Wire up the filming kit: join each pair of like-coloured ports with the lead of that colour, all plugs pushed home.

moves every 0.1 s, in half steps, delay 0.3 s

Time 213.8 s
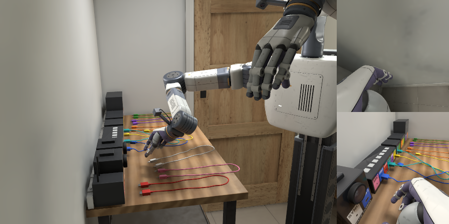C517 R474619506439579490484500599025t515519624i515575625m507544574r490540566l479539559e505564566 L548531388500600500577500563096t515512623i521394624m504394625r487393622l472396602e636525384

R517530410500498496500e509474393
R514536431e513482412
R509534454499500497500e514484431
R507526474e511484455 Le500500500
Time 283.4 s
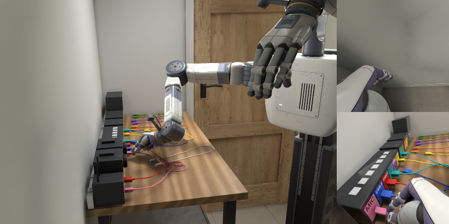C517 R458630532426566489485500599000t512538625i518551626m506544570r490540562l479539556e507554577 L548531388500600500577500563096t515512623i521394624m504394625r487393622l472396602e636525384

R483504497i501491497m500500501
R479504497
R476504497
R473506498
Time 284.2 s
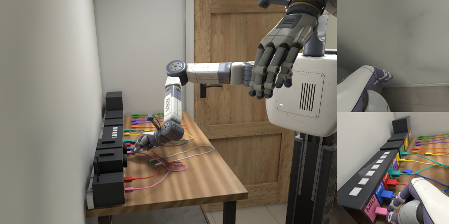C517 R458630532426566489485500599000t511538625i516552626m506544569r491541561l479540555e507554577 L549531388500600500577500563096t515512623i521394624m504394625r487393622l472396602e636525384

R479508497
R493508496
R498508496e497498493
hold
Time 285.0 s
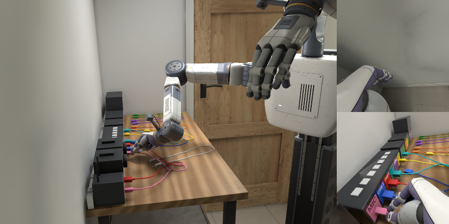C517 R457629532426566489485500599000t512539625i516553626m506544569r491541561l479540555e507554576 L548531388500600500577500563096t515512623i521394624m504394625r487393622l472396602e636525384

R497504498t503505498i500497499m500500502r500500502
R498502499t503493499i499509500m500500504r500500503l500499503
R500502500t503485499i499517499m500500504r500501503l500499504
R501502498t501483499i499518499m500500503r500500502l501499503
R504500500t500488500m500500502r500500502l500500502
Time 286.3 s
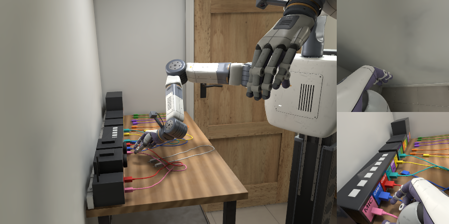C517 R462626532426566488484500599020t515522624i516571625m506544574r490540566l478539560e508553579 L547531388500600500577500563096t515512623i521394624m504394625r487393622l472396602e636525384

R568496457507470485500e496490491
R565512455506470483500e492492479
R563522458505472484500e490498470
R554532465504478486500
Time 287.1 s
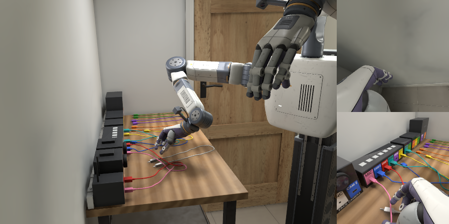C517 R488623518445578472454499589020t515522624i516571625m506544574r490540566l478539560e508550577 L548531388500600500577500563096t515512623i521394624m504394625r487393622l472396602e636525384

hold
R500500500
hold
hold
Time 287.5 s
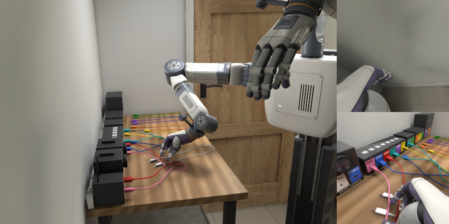C517 R492629515448580470450500587020t515522624i516571625m506544574r490540566l478539560e506552572 L547531388500600500577500563096t515512623i521394624m504394625r487393622l472396602e636525384

R478514498500494500500t500504500i500496500
R460530497500490500500
R464536497502492501500t500504500i500496500
R483530497t500504500i500496500
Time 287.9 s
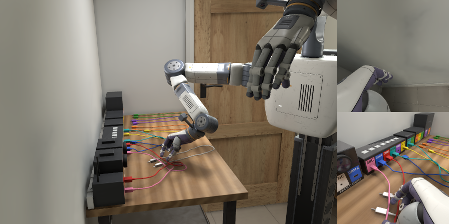C517 R492629515448580470450500587020t515522624i516571625m506544574r490540566l478539560e506552572 L548531388500600500577500563096t515512623i521394624m504394625r487393622l472396602e636525384

R498518496i500496500
R501508498t500503500i500496500
Rt500503500i500496500
Rt499503500i500495500
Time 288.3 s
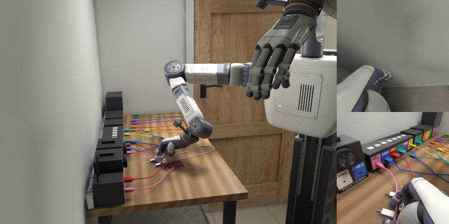C517 R486635514449580468446499584013t515527624i516567625m506544574r490540566l478539560e506554572 L547531388500600500577500563096t515512623i521394624m504394625r487393622l472396602e636525384

Rt499504500i500495500
R499502502t499504500i500495500
Rt499504500i500495500
Rt499505500i501494500
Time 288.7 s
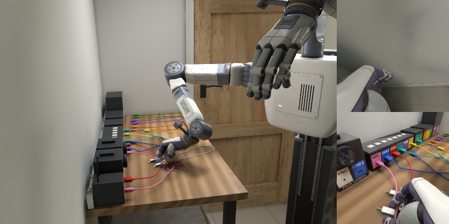C517 R487636514449580468446499584008t516530624i516562626m506544574r490540566l478539560e506554572 L548531388500600500577500563096t515512623i521394624m504394625r487393622l472396602e636525384

Rt499503499i501496499
Rt500512497i502487496m500500498r500500499l501500498
Rt500520493i503480492m500500497r500500497
R500496500t501522492i504478491m500500497l501500497
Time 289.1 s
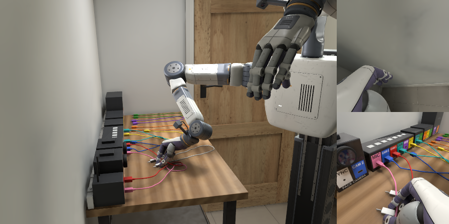C517 R487636514449580468446500584003t516533625i516558626m506544574r490540566l478539560e506554572 L548531388500600500577500563096t515512623i521394624m504394625r487393622l472396602e636525384

R500482500i504479491m500500497r500500497
R498462496500504500500t500518494i503482493m500500497r500500497l501500497
R497446489500510500500t500512497i502488496m500500497r500500497
R488444474500520500500t500510497i502490496m500500497r500500497l500500498
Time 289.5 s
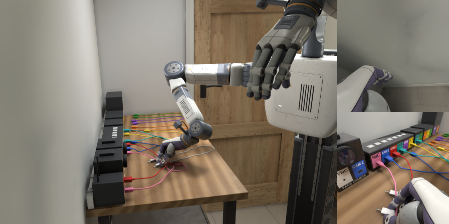C517 R487636514449580468446500584001t516534625i516556626m506544572r490540563l479539558e506554572 L548531388500600500577500563096t515512623i521394624m504394625r487393622l472396602e636525384

R474450450500528500500m500500497r500500497l500500498e484478437
R463466433500532500500m500500497l500500498e482484410
R458484423500536500500t501512496i502488496m500500497r499501498l500501498
R455502424500536500500t501511497i502489497m500500497
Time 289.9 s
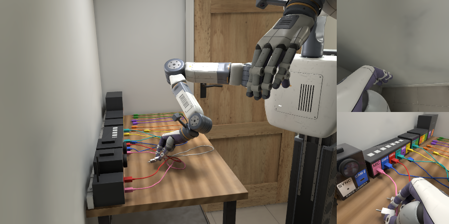C517 R485626512447580472452500588002t515534625i516557626m506544568r491540560l479539555e506551571 L548531388500600500577500563096t515512623i521394624m504394625r487393622l472396602e636525384

R452512429500532500500l500501499
R452520441500526500500t501511497i501487496m500501498r500501499l500501499
R456526457500516500500
R464528474499508502500t502513496i502486495r500502499l500501499
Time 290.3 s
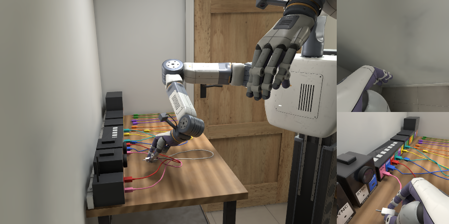C517 R477622498442580485475500597002t515534624i516557626m506544565r490540558l479540552e502550552 L547531387500600500577500564096t515512623i521394624m504394625r487393622l472396602e636525384

R475524487t502512497i502488496
R484514495t502511497i502489496
Rr500501499
hold
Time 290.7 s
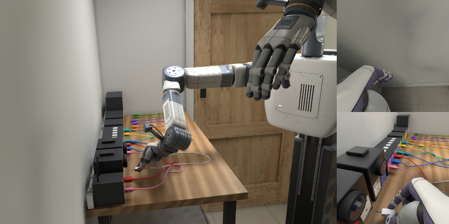C517 R468627489441580493488499599002t514534625i516557626m506545563r490541557l478541551e503555538 L547531387500600500577500563096t515512623i521394624m504394625r487393622l472396602e636525384

R500500500
hold
R498500499
R491502499500506500500
R482502499500512500500
R482502499500510500500
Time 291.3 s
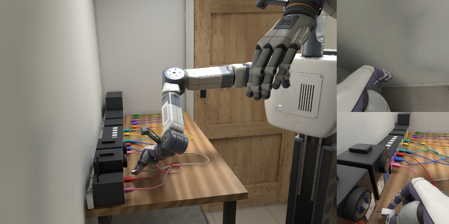C517 R466629488440580493488500599002t515534625i516557626m506545563r490543556l478542551e503556537 L548531388500600500577500563096t515512623i521394624m504394625r487393622l472396602e636525384

R488500497
R494498499
hold
R498500499
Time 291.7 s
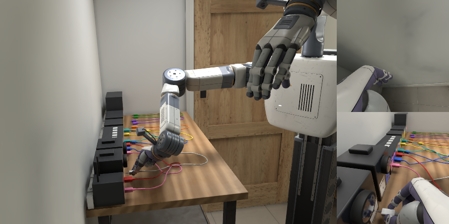C517 R463629488440580496494500600002t515534625i516557626m506545563r490543556l478542551e503557535 L548531388500600500577500563096t515512623i521394624m504394625r487393622l472396602e636525384

R497504501
R496502500
R496500500
R494498499
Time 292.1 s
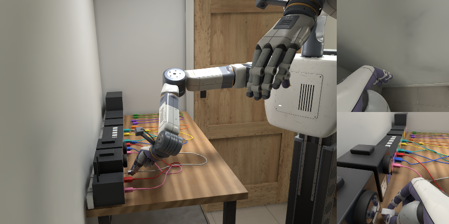C517 R462629488440580496494500600002t515534625i516557626m506545563r490543556l478542551e503557535 L548531388500600500577500563096t515512623i521394624m504394625r487393622l472396602e636525384

R493502500
Ri502488496
R496502500t503513496i502486495
Rt504515495i503484494
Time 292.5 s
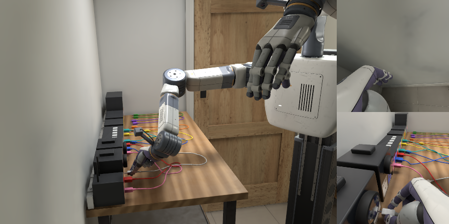C517 R462629488440580496494500600002t514534625i516557626m506545563r490543556l478542551e503557535 L548531388500600500577500563096t515512623i521394624m504394625r487393622l472396602e636525384

Rt504517494i503482493
Rt504519494i503480492
R494502499t505526490i504472487
R492502498t506528488i506470485
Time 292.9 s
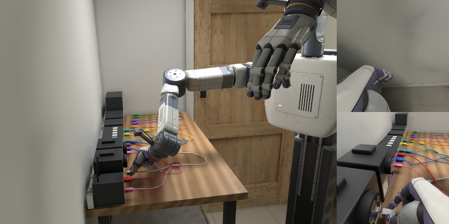C517 R461629488440580496494500600002t514534624i516557626m506545563r490543556l478542551e503557535 L548531388500600500577500563096t515512623i521394624m504394625r487393622l472396602e636525384

R488502497t506528488
R485502498
R483504497
R483504497
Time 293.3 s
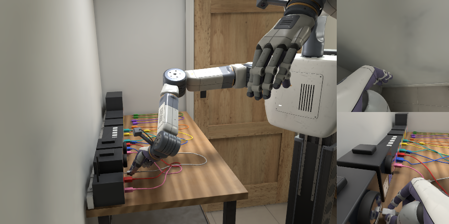C517 R461629488440580497494500600001t514535624i516557626m506545563r490543556l478542551e503557535 L548531388500600500577500563096t515512623i521394624m504394625r487393622l472396602e636525384

R482504499
R480504498
R480506498
R480506498t510527489
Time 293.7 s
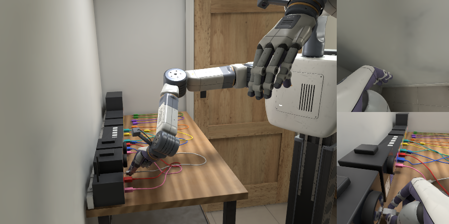C517 R460629487440580497494500600000t513536624i516557626m506545563r490543556l478542551e504557534 L548531388500600500577500563096t515512623i521394624m504394625r487393622l472396602e636525384

R479506499
Rt507527488
R482506499
R487506499
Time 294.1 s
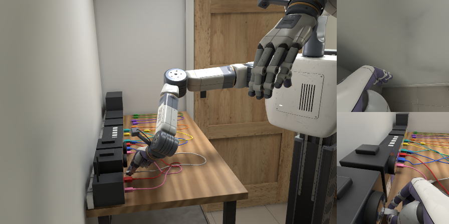C517 R459629487440580497494500600000t511536624i516557626m506545563r490543556l478542551e504557534 L548531388500600500577500563096t515512623i521394624m504394625r487393622l472396602e636525384

R491506499
hold
hold
hold
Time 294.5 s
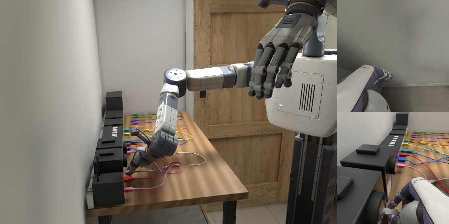C517 R459629487440580497494500600000t509537623i516557626m506545563r490543556l478542551e504557534 L548531388500600500577500563096t515512623i521394624m504394625r487393622l472396602e636525384

Rt505516495i503483493
R491506499t500501500i500498500
Rt500498500i500502500
Rt501496500i500503500
Rt502493500i499508499m500500502r500499502l500499501
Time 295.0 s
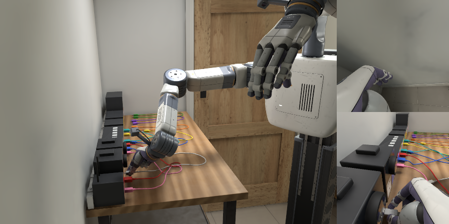C517 R459629487440580497494500600000t509536623i516557626m506545563r490543556l478542551e504557534 L548531388500600500577500563096t515512623i521394624m504394625r487393622l472396602e636525384

Rt505493500i499507499m500499505r500498504l500499504
Rt504496500i499504499m500497506r500498507l500499503
Rt504501501m500500505l501499505
Ri500499500m500501504
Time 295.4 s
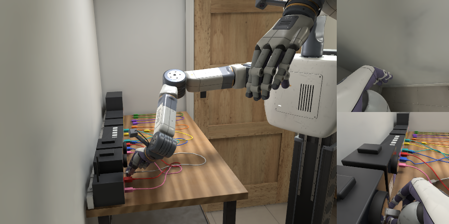C517 R458630487440580496494500600009t510530624i515563626m506545564r490542557l478541551e504557534 L547531388500600500577500563096t515512623i521394624m504394625r487393622l472396602e636525384

R500502500m500501504r500500502l500500503
R502500501m500500502r500500502l500500502
Rm500500502r500500502l500500502
R509500501500498504500m500500502r500500502
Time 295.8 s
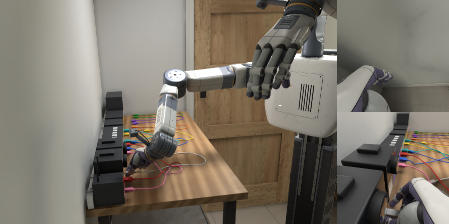C517 R458630487440580496494500600010t514529625i515565625m507544570r490541563l479540557e504557534 L548531388500600500577500563096t515512623i521394624m504394625r487393622l472396602e636525384

R522504502498494515500
R532506505498490527500l501499501
R534506506497488528500
R526504504497488524500
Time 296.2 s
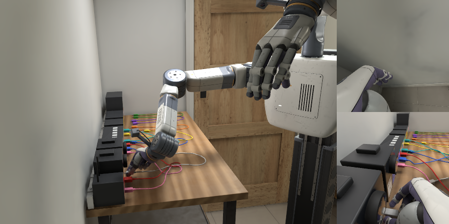C517 R459630487438578496493500600009t515530625i515564625m507544573r490541565l478540559e504557534 L548531388500600500577500563096t515512623i521394624m504394625r487393622l472396602e636525384

R512504503
R503502502500498504500
R500500500
hold
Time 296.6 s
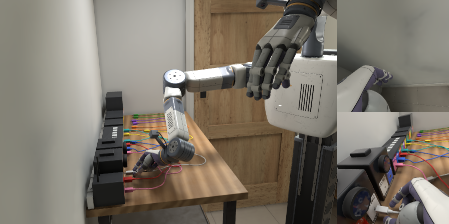C517 R465630488426566489485500599009t515530625i515564625m507544574r490540566l479539560e503558536 L548531388500600500577500563096t515512623i521394624m504394625r487393622l472396602e636525384

Rt500505500i500496500
R503500499t500506500i500495500
R504500500t500506500i500495500
R504500500t500506500i501494500
Rt500505500i501494500
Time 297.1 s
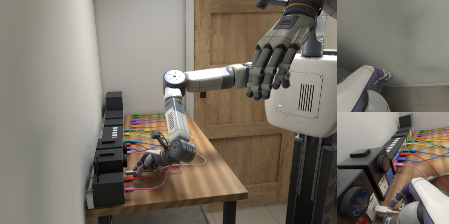C517 R465630488425566489485500599008t515531625i515564626m507544574r490540566l479539560e503559536 L548531388500600500577500563096t515512623i521394624m504394625r487393622l472396602e636525384

Rt500505500i501494500
Rt500503499i500497499
R494498499t501513496i502487496m500500499r500500499l500501498
R490498497t502521492i503479492m500500497r500500497l500500497
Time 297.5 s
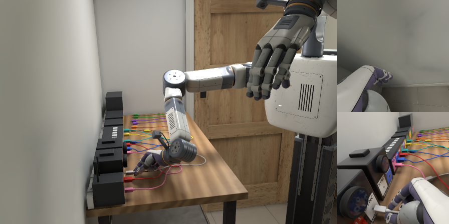C517 R466630488425566489485500599000t515538625i516557626m507544574r490540566l479539560e503559536 L548531388500600500577500563096t515512623i521394624m504394625r487393622l472396602e636525384

R489498496t503524490i504476490
R483500497i501476489m500500497r500500497l501500497
Rm500500497r500500497
Rt505524490m500500497l501501498
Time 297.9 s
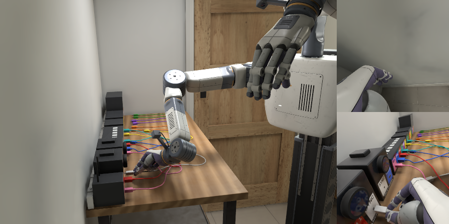C517 R465630488426566489485500599000t514540625i519556627m507544573r490540565l479539558e503558536 L548531388500600500577500563096t515512623i521394624m504394625r487393622l472396602e636525384

Rm500500497r500500497l500500498
R489502498
Rm500500497r500501497l500500498
R488504497
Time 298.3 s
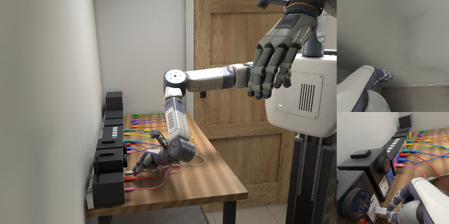C517 R464630488426566489485500599000t511540625i517554626m507544569r490540561l479540555e503558535 L548531388500600500577500563096t515512623i521394624m504394625r487393622l472396602e636525384

R483504497
R480506498m500501498r499501498l500501499
R478506498
R476506497
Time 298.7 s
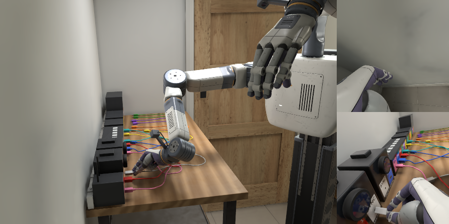C517 R464630488426566489485500599000t511540625i517554626m507544565r491541558l479540553e503558536 L548531388500600500577500563096t515512623i521394624m504394625r487393622l472396602e636525384

R474504496m500500499r500501499l500501499
R473504495
R472506497
R478506498
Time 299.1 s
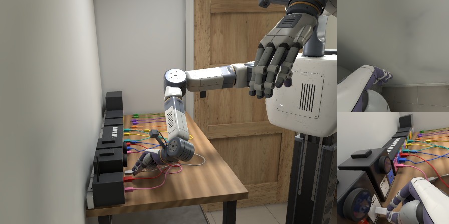C517 R464630488426566489485500599000t510539625i517553626m507545563r490542556l478541552e503558536 L549531388500600500577500563096t515512623i521394624m504394625r487393622l472396602e636525384

R490506497
R499506497
hold
hold
hold
